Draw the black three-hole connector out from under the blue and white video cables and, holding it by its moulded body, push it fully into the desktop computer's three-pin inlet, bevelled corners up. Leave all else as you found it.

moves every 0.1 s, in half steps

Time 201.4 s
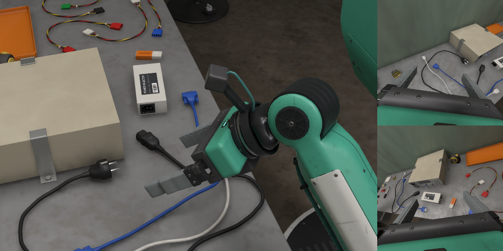C540 R480648570442558443450529581110e565679645 L488647407422558524537511592110e579681350

R502498500 L502498500
Le509484487
Le526458470
Le537438460
Le540434461
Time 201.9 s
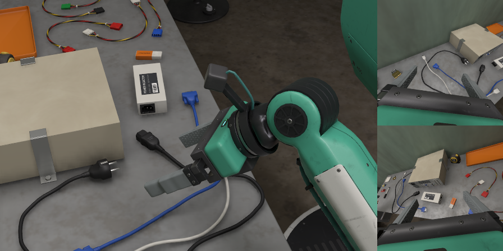C540 R480648570442558443450529581110e565679645 L488647407422559523536512592110e583674345

Le536436468
Le536436470
Le531438476
Le525448482
hold
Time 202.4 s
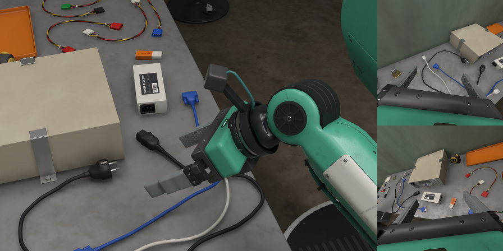C540 R480648570442558443450529581110e565679645 L488647407422559523536512592110e591657338

hold
hold
hold
hold
L500506524498504496495
L495514550495510490487
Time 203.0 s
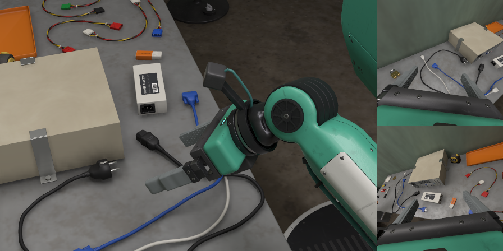C540 R480648570442558443450529581110e565679645 L488648410424560525539512591098e590657338

L491524577493514484500
L488532593493516480492e406500536
L488538601493518480500e403500544
L490542601491518481492e405502550
L492548597491518481500
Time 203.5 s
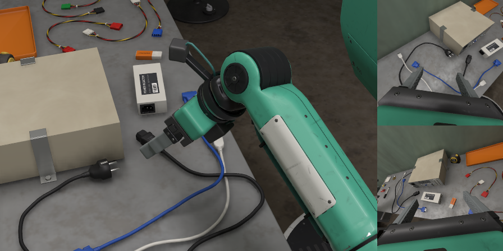C540 R480648570442558443450529581110e565679645 L484658435440574530554510583081e567658348

L492552595493516480492
L492556591493516480500
L492558589493516480493
L492562587493516482500
L493564583493516482493
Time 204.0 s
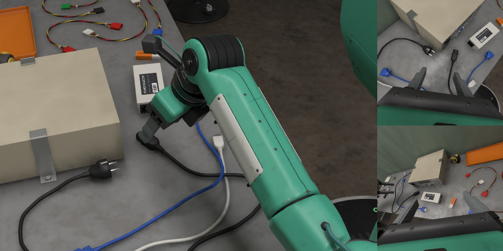C540 R480648571442558443450529581110e565679645 L481674459459586531567505574059e547661364

L493566581493516482500
L493566579493514484497
L496554562495510488500
L499538542497508492500
L499520520498504496500
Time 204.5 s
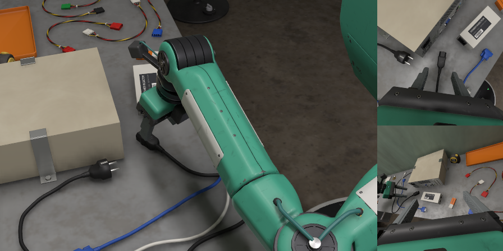C540 R480648571442558443450529581110e565679645 L479689476473591530575500566056e536666379

hold
L502498500
hold
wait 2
L504496498
hold
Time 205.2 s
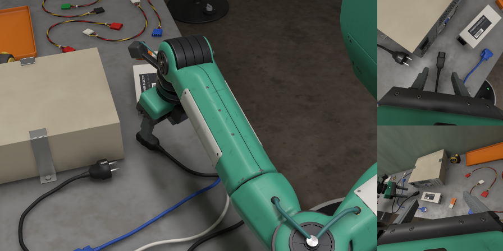C540 R480648571442558443450529581110e565679645 L479689476473592530575500566056e536666381

hold
L502498498
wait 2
L495508508500500500489
L487518517500500500486
L483532523
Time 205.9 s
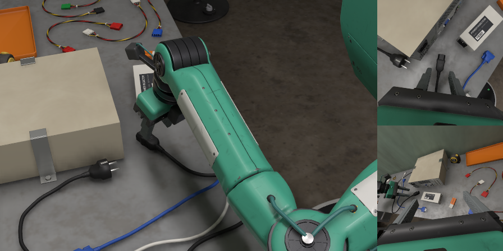C540 R480648571442558443450529581110e565679645 L477692479473592530575500566042e535666382

L483540521
L491542515
L496540504
L502532500
L502520498
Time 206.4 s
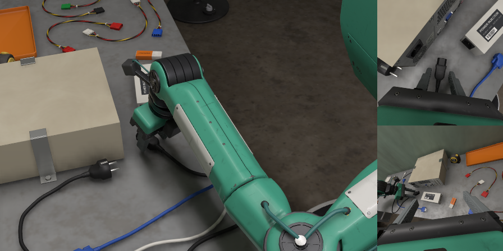C540 R480648570442558443450529581110e565679645 L475702481473592530575500566042e535672385

hold
hold
hold
L502498500500502500460
L502498500500502500460
L502498500502500500464
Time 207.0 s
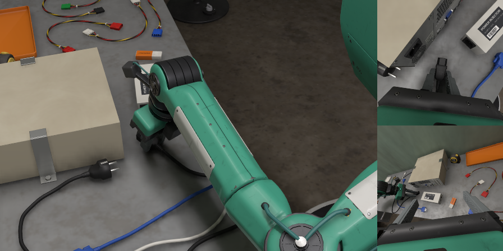C540 R480648571442558443450529581110e565679645 L475703481474592530575500566024e535672385

hold
L502498498500500500500
hold
hold
L496498506500488500500
L489496515500476500500
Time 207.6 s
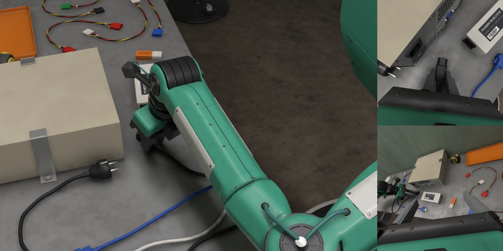C540 R480648570442558443450529581110e565679645 L475703482473592530573500568023e535672386

L485496519500464500500
L487496517500456502500
L495496512500452502500
L500496506500452500500
L502498504500452500500
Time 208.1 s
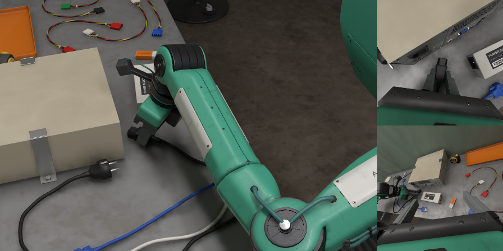C540 R480648570442558443450529581110e565679645 L472702486464592517542500591023e531673394

L504498502500450500500
L506498500500450500500
L506498496498450500500
L503498492498452500500
L503492488500452502500
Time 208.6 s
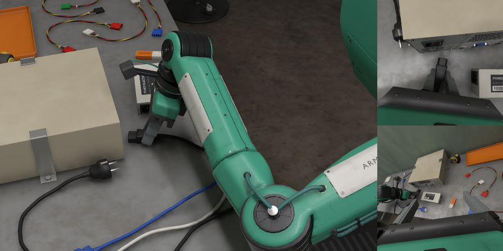C540 R480648571442558443450529581110e565679645 L472702485460592499498500600023e528674401

L503476486500458502500e487480517
L505460488500466500500e481452511
L504446494500480500500e478426501
L502442498500492500500e482416493
L502450498e488430493
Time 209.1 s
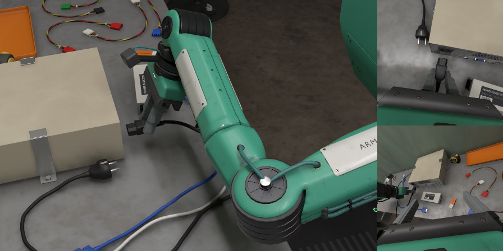C540 R480648571442558443450529581110e565679645 L473692483461591489473500596024e524660402

L502464498e494454494
L502480498
hold
L504498500
hold
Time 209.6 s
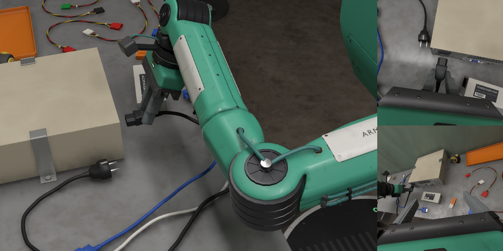C540 R480648570442558443450529581110e565679645 L473688483461591489473500596024e523654402

hold
hold
L496498498500498500500
L490498497500496502500
L488498497
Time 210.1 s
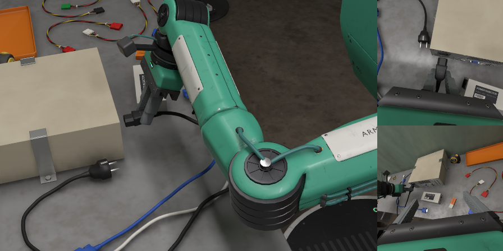C540 R480648570442558443450529581110e565679645 L471688483461591489472500596024e523654402

L492496497
L494496496
L494498496
L492498497
L492498497
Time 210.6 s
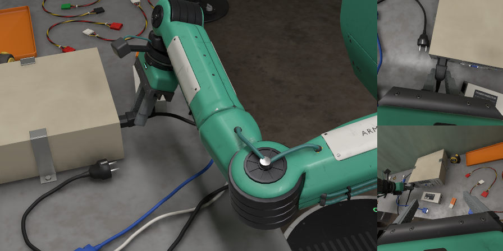C540 R480648570442558443450529581110e565679645 L469688482460591489472500596024e523654402

L494496496
hold
hold
hold
L492498497
L486498493500500504500
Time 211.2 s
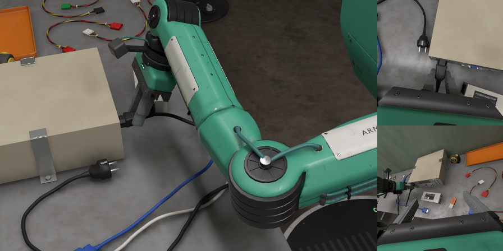C540 R480648570442558443450529581110e565679645 L468688482461591489472500596024e523654402

L479498491
L477498491498500504500
L475498492498498506500
L469498490
R500500498 L469498488
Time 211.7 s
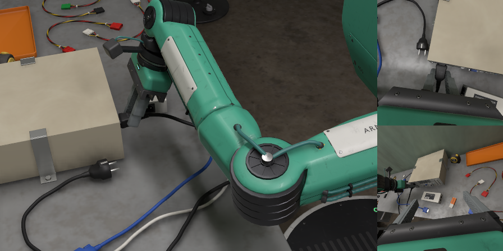C540 R481648571441558443449529581110e565679645 L465688481461591488472500596023e522653403

L473498490
hold
hold
L486498493500498506500
L498498496500498504500
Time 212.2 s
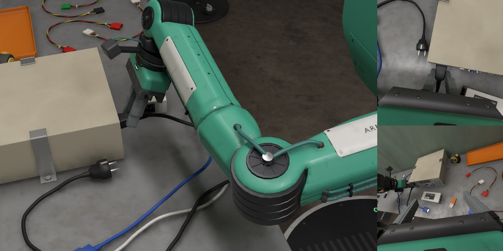C540 R481648571441558443450529581110e565679645 L465688481461591488472501596023e522653403

L504498498500498502500
L508498499
L508498499
R504496500
R504496500 L510496499
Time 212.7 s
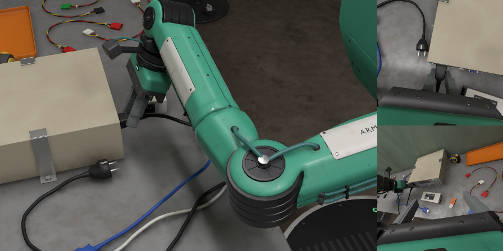C540 R480648571442558443450529581110e565679645 L465688481460591488472500596023e522653402

hold
L510498499500500500529
L508498499
L504494498500498500530
L506478500
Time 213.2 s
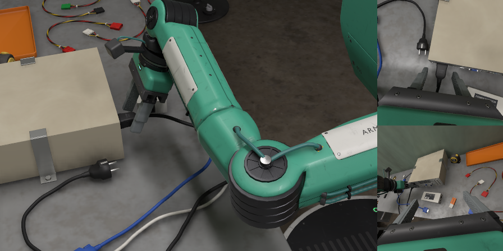C540 R481648571442558443449529581110e565679645 L466687481460591488472500596059e523653402

L518458501500500500507
R502498498 L534434494500504500500e501450484
L545420483502508500507e508432465
Re500500500 L550418469500514502500e517420451
L551426457500518502507e528428436
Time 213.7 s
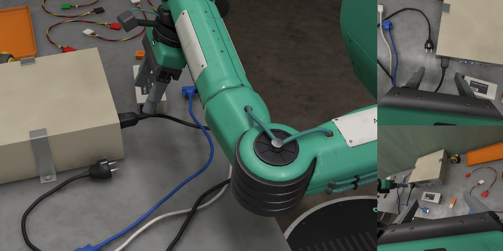C540 R480648570442558443450529581110e565679645 L475671478459591491478500597073e524640396

L553434445500522502500e537448425
L552442437500524502507
L549450427500526502500
L547460425500526502503
L540472435500522502500
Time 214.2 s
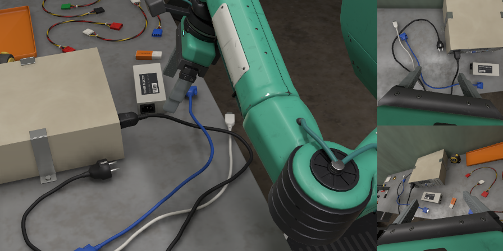C540 R480648570442558443449529581110e565679644 L487657462455589500500499600090e536632375

L529480450498518502500
L516490473
hold
hold
hold
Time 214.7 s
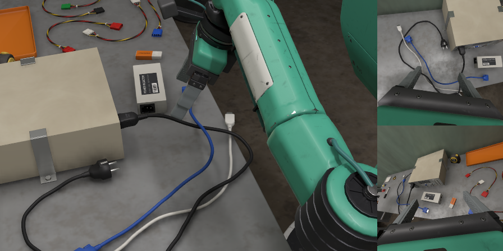C540 R480648571442558443450529581110e565679644 L491655455454589503508500600090e542632368

L509508513500516498496
L518518529500532498488
L527532546498548498500
L534540558496560496492
L538548564496568496500
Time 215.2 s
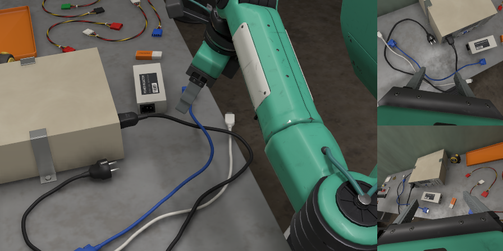C540 R480648570442558443450529581110e565679644 L496661464460590516539502592070e540637369

L538550564496568496492
L540552564496566496500
L540554564496566496492
L542558561498568494500
L540560560498568494492
